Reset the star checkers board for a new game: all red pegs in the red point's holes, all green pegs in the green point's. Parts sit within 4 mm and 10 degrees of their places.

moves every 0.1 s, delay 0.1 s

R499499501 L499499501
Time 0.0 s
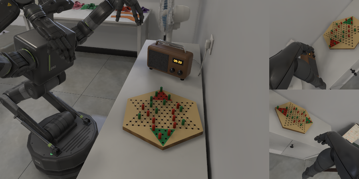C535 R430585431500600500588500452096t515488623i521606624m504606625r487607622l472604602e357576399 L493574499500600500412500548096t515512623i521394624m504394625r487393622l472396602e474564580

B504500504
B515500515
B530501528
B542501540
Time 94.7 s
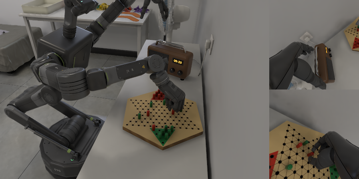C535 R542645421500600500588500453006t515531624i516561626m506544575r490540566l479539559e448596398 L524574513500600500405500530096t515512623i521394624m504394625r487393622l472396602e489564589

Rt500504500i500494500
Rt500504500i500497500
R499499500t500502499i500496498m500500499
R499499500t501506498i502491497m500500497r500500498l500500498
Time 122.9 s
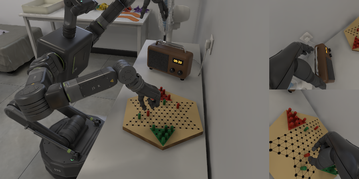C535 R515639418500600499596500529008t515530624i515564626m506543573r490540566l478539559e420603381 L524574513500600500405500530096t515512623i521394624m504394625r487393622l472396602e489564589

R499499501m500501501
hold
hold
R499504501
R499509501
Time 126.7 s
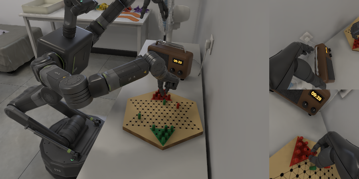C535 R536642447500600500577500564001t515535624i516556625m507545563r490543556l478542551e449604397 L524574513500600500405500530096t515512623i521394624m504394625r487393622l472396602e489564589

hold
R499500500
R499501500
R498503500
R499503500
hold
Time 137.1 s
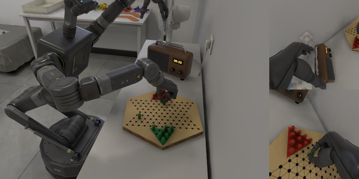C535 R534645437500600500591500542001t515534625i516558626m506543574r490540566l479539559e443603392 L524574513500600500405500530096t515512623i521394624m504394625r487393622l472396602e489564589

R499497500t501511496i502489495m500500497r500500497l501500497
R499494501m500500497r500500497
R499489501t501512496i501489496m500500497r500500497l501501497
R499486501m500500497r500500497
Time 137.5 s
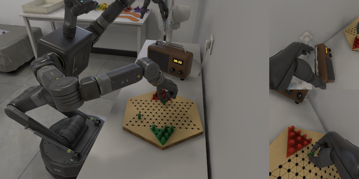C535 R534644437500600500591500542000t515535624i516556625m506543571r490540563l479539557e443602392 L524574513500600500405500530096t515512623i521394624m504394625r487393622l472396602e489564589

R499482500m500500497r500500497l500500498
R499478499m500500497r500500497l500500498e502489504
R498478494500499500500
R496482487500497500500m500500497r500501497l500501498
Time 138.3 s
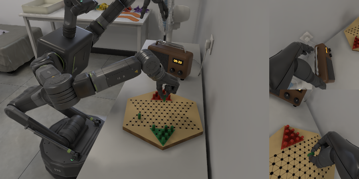C535 R532633427500600500588500548000t515535624i516557625m506544565r491541557l479541552e439600390 L524574513500600500405500530096t515512623i521394624m504394625r487393622l472396602e489564589

R489499456500491500500e492505494
R489499457500491500500t502511497m500501499r500502499l500501500e495504496
R490499460499492500500
R491499465499494500500
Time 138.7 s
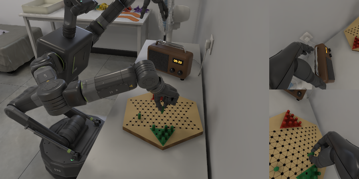C535 R528633408500600501581500558001t515535624i516557625m506545563r490542556l478541551e435603387 L524574513500600500405500530096t515512623i521394624m504394625r487393622l472396602e489564589

R493504475500496500500
R496509486500497500500
R498513495
R499515500
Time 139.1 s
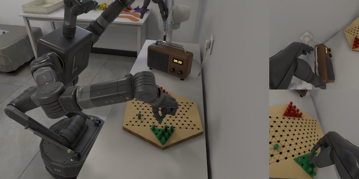C535 R525635396500600501577499564001t515535624i516557625m507546563r490543556l478542551e434605386 L524574513500600500405500530096t515512623i521394624m504394625r487393622l472396602e489564589

R499514502
R499511501
R499505501
hold
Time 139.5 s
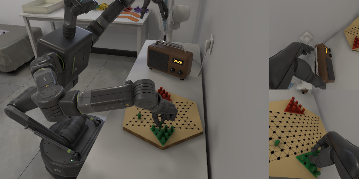C535 R525641396500600500577500564001t515535624i516557625m507546563r490543556l478542551e433608386 L524574513500600500405500530096t515512623i521394624m504394625r487393622l472396602e489564589

hold
hold
R499500501
R499501501
R499502501
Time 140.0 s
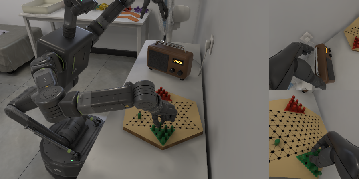C535 R525642396500600500577500564001t515535624i516557625m507546563r490543556l478542551e433608385 L524574513500600500405500530096t515512623i521394624m504394625r487393622l472396602e489564589

R499502501
hold
hold
hold
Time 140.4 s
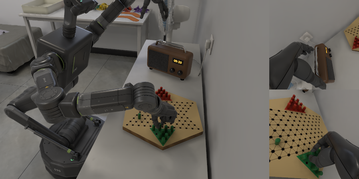C535 R525643396500600500577500564001t515535624i516557625m507546563r490543556l478542551e432609385 L524574513500600500405500530096t515512623i521394624m504394625r487393622l472396602e489564589

R499502501
R499505501t501509497i501492497
R499504501t500503499i500497499
R499501501t500499500i500501500
Rt500499500i500501500
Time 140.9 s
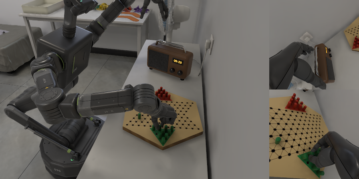C535 R525645396500600500577500564002t515535624i516557625m507546563r490543556l478542551e432610385 L524574513500600500405500530096t515512623i521394624m504394625r487393622l472396602e489564589

Rt500498500i500502500
Rt500498500
Rt500496500i499503500
R500494501t500498500i499504500m500499503r500498502l500499502
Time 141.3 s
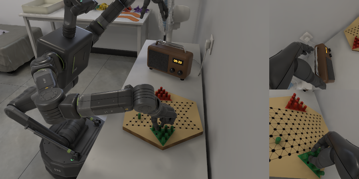C535 R525645396500600500577500564005t515532624i516559625m507546563r490543556l478542551e432610385 L524574513500600500405500530096t515512623i521394624m504394625r487393622l472396602e489564589

R499489502m500499504r500499504l500499503
R496483505500501500500m500499507r500497504l501498505
R491482508500503500500m500500505r500499505l500499503e492490497
R479485518499508500500m500501504r500500504l500500503
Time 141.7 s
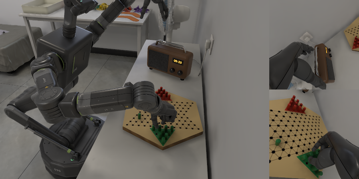C535 R524642397500600500577500564009t515530624i515563625m507544567r490541559l478541554e432609385 L524574513500600500405500530096t515512623i521394624m504394625r487393622l472396602e489564589

R466491529500513500500m500500502r500500504l500500502
R460496535500515500500m500500502r500500502
R462501533500514500500m499500502r500500502l501500501
R474503524500509500500r500500502
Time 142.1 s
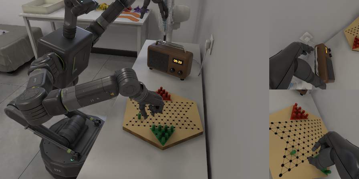C535 R512638407500600500586500550009t515530624i515564626m507544571r490540564l478540558e418606380 L523574513500600500405500530096t515512623i521394624m504394625r487393622l472396602e489564589

R487504513501505500500m500500502l500500501
R495502506l500499501
R498500503m500499501
hold
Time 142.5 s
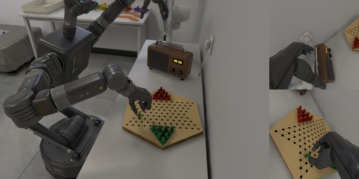C535 R505640413500600500591500542009t515530624i515564626m506544574r490540566l478540559e411607378 L524574513500600500405500530096t515512623i521394624m504394625r487393622l472396602e489565589

hold
R500503501
R500509501
R499512501e499500500
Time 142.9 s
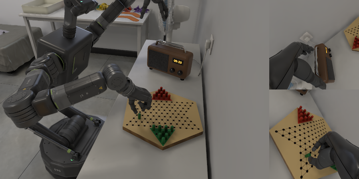C535 R505640414500600500591500542008t515530624i515563625m506543574r490540566l478539559e411607378 L524574513500600500405500530096t515512623i521394624m504394625r487393622l472396602e489564589

R499510501t500502500i500497500
R499505501t500504500i500495500
R499503501t500504500i500495500
Rt500504500i501494500
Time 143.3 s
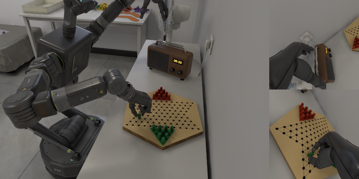C535 R505645414500600500591500542005t515532624i515561626m506543574r490540566l478539559e411608378 L523574513500600500405500530096t515512623i521394624m504394625r487393622l472396602e489564589

R499499501t500504500i501494500
R499499501t500502499i500497499
Rt501506498i501493497m500500499r500500498l501500499
R499497501t501511496i502489495m500500497r500500497l501500497
